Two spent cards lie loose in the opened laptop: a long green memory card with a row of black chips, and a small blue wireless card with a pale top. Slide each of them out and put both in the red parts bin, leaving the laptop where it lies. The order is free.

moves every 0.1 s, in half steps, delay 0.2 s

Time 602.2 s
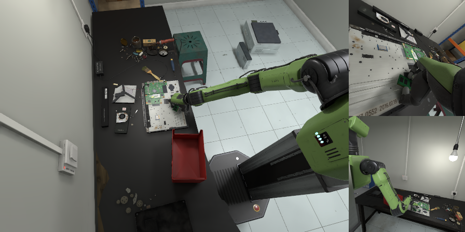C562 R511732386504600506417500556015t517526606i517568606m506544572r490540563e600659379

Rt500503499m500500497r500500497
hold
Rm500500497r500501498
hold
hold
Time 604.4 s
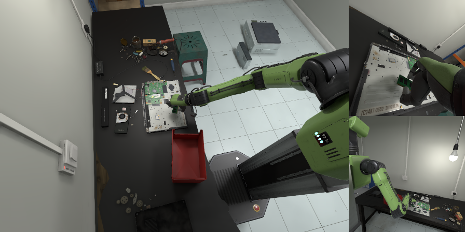C562 R509721378494599510407491535015t517526606i517567608m506545564r490542558e605656383

R506474469505468512500
R505474464505468512500
R507474458505466514500
R512470449503468513500
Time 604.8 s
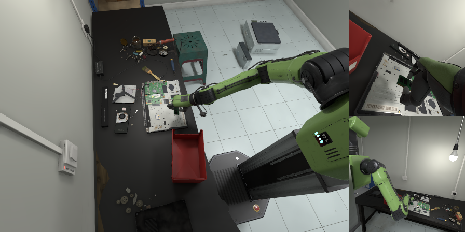C562 R509715372482598511402481510015t517526606i517567608m506545564r490542558e610652388

R516466440505468514500
R519462429505468514500
R523460415505472514500
R525466405505478512500
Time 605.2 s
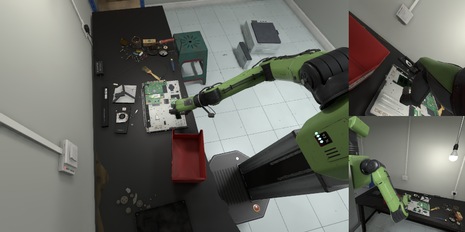C562 R511707359469595508406470482015t517526606i517567608m506545564r490542558e615650389

R524474403506484510500
R522482404511488507500
R517490407516490502500t500503500i501494498
R514496417520488495500
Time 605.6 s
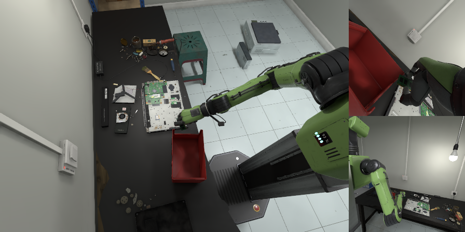C562 R515700339460591507413464467015t517526606i517567608m506545564r490542558e623661373

R511500426524486488500t500503499
R511504435524484481500t500504498i501496498
R510508440520482479500
R511516445518480478500
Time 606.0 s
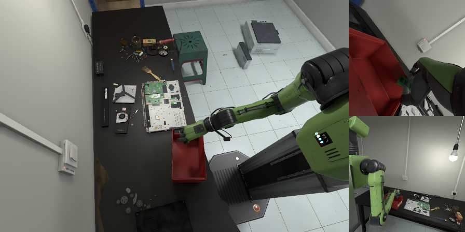C562 R518699323463591518415475454015t517525607i518566608m506545564r490542558e623670347

R509524451515478475500
R509534459514480473500
R507544465510482470500
R508558471509486467500
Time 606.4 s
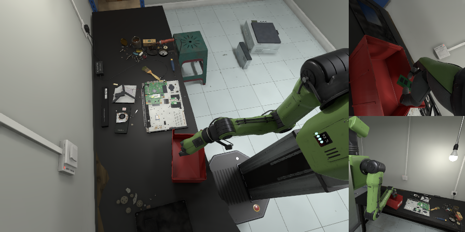C562 R520704312476594525420496440015t517526607i518566608m506545564r490542558e618673332

R508570479507492467500
R506574485503498472500
R506570487500504477500
R505558491498506483500
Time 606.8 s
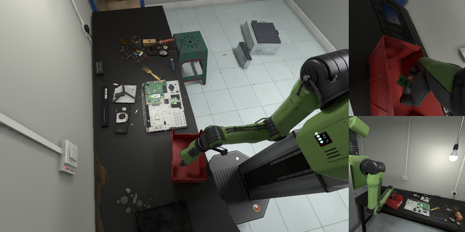C562 R522715308494595530427516434015t517526607i518566608m506545564r490542558e611673327

R504544493499506489500
R503530497498506493500
R503518497
R501508498498502499500
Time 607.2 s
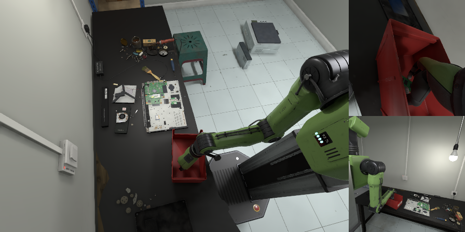C562 R524729306509595530427526436015t517526607i518566608m506545564r490542558e606673326

hold
hold
hold
R500500500500500500500t500502499i500498499
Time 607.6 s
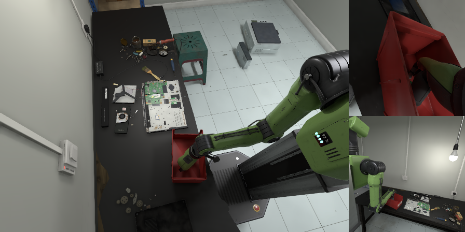C562 R524730305510595529427527438015t517526607i518566608m506545564r490542558e606673325

R500498500t501500500i500499500
Rt500498500i500502500
Rt500497500i500503500
Rt499495500i500505500m500500501
Rt499494500i499507500m500499505r500499504
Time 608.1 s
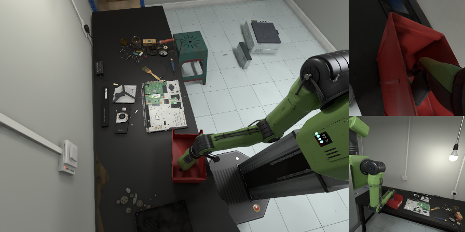C562 R524730305510595529427527438017t517524607i518568608m506545564r490542558e606673325

Rm500499507r500499505
Rm500499507r500499506
Ri499501500m500500505r500499505
Rm500500503
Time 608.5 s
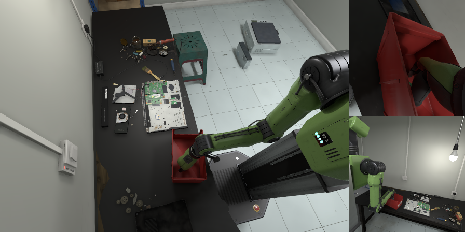C562 R524730305510595529427527438026t516519607i517574608m506544570r490541562e606673325

Rt500500499
R500498500m500500501
R501494502502498501500
R501490504502494499500
R500474506506488502500
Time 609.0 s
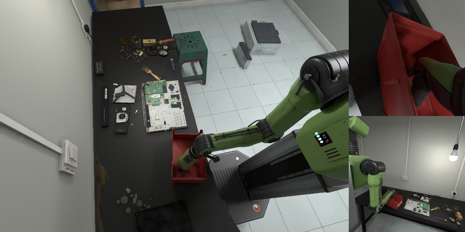C562 R524730305510595529427527437026t516518606i516575608m506544574r490540566e606673325

R497452510507482504500
R499434512507482512500
R497420512504486524500
R496424514498496531500
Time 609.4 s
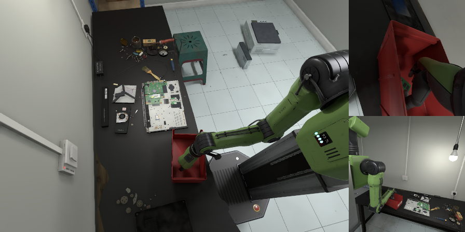C562 R524724307506594533432528433026t516518606i516575608m506544574r490540566e606673326

R493442517494508531500
R492462521490516530500
R492474523486520529500
R491482525484520527500
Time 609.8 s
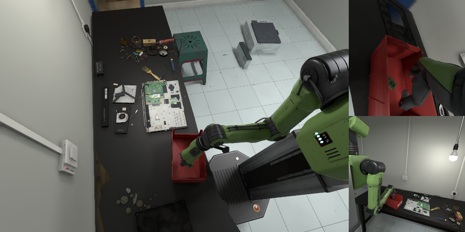C562 R522709310486594532430514430026t516518606i516575608m506544574r490540566e613673328

R491486525481522524500
R490490528480522521500
R492490531478520521500
R490488539476520520500
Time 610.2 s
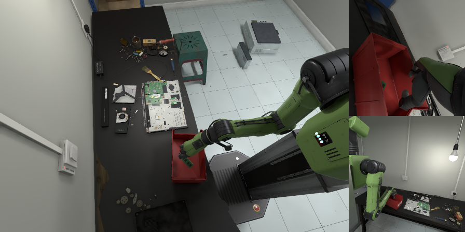C562 R520704315470593523418488444026t516518606i516575608m506544574r490540566e623671338

R485486550474520518500
R475486564474518514500
R463486575475518508500
R452490585479518503500
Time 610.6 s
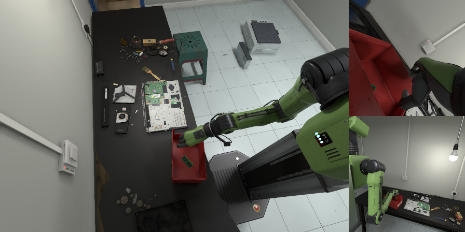C562 R517702322461591513414470458026t516518606i516575608m506544574r490540566e625669350

R444500593482522499500
R442514592485526494500
R444526584489530489500
R451536574492534485500
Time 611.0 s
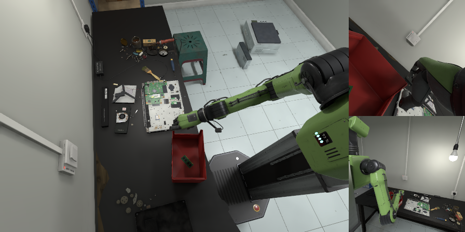C562 R507701342460592503410462479026t516518606i516575608m506544574r490540566e614660377

R460540564494534484500
R468540556494532482500
R472538549494532482500
R476534541494530484500
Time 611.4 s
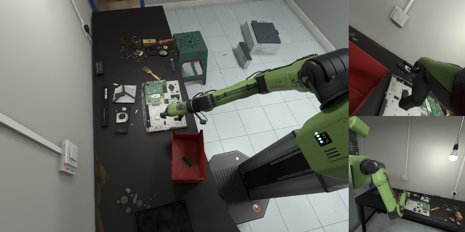C562 R499708356470595505405470501026t516518606i516575608m506544574r490540566e606660378

R482530537496528484500
R486524529497522487500
R490518520496516491500
R494512513498512493500
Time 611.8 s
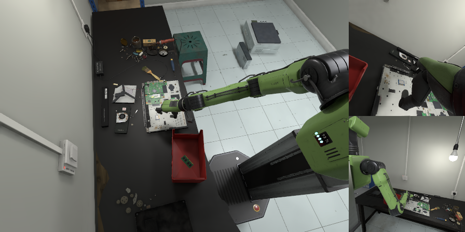C562 R495716365483598506405482523026t516518606i516575608m506544574r490540566e598662374

hold
hold
R499500502
hold
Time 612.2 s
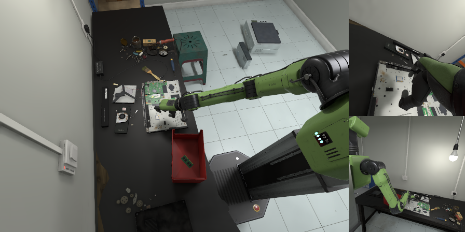C562 R494719368489599506406487533026t516518606i516575608m506544574r490540566e594663372

hold
hold
R479510503501502496500
R457520505502504492500
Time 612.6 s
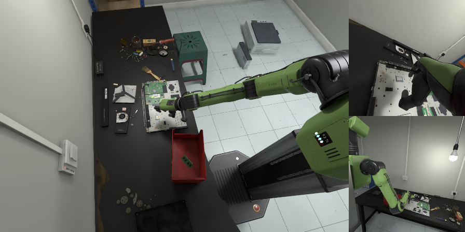C562 R494719368489599506406487532026t516518606i516575608m506544574r490540566e594663372

R449528505503504488500
R455532505502504484500
R472530503502504486500
R487528503499504489500
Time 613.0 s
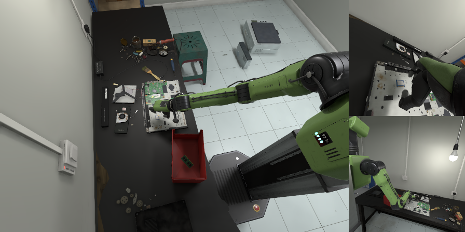C562 R486724369495600508406493535026t516518606i516575608m506544574r490540566e585664367

R498526501
R499522502499500498500
R499518502
R500512500
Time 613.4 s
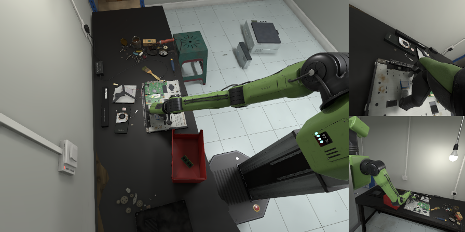C562 R483731369503600507407500537026t516518606i516575608m506544574r490540566e576663361

R502508501
Ri500501501
Rt502500500
hold
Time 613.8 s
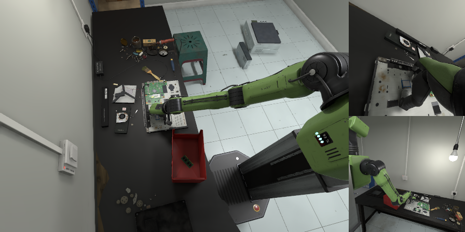C562 R483732369502600507407499536026t518519606i517574607m506544574r490540566e576663360

Rt500503500i500497501
Rt499504500i500496501
hold
Rt500503500i500496501
Ri500496501
Rt500502501i500496501
R504508499t500503501i500496501
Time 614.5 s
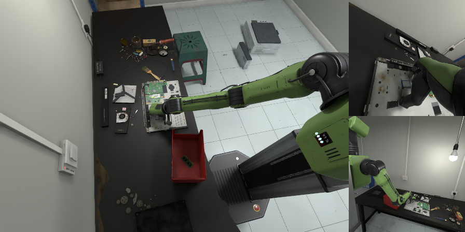C562 R482732369502600507407499536020t516522606i517571607m506544574r490540566e576663360

Rt501503500i501496501
Rt501504500i501496501
Rt501504500i500496501
Ri500496501
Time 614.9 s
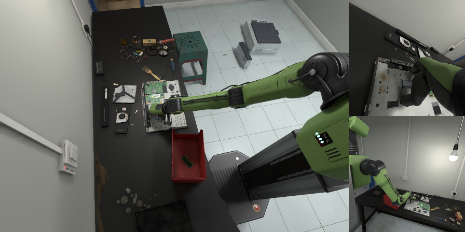C562 R483732369502600507407499536015t516525606i517566607m506543574r490540566e576663360

Rt500503500i500496501
Rt500503500i500496501
Rt500501500i500500501
Rt500501499i500498499m500500499r500500499
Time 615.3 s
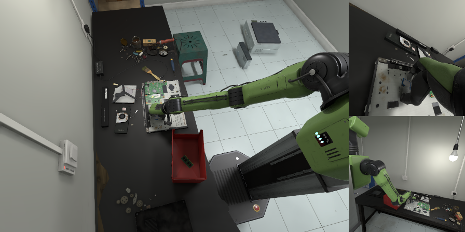C562 R482732369502600507407499536009t517529606i518562607m506543574r490540566e576663360

Rt501503498i501497498m500500497r500500497
hold
Ri501495499m500500497r500500497
Rm500500497r500500497
Rt500502499m500500497
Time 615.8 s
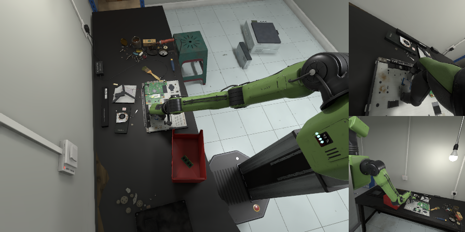C562 R483732369502600507407499536009t518530606i518563607m506543571r490540563e576663360

Rm500500497r500500497
R504506501
R504504501m500500497r500501498
R504500499
